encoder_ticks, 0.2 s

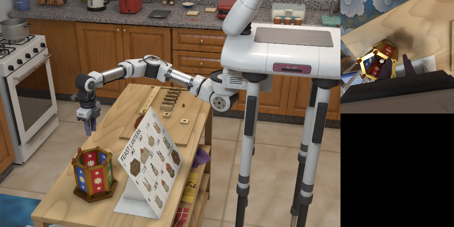R joints 14 105 -87 78 -76 95 74, 769 262 227, 1 0 -100, -15 -99 -1, 30. Torso joints 669. Base. Camera 53 1685 1181, 22 -84 -49, -97 -24 -2
2206,3247,1054,2935,1185,3131,2888,30,669,0,0,2048

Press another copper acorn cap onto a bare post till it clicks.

2311,3245,1070,3051,1195,3119,2900,32,669,0,0,2048
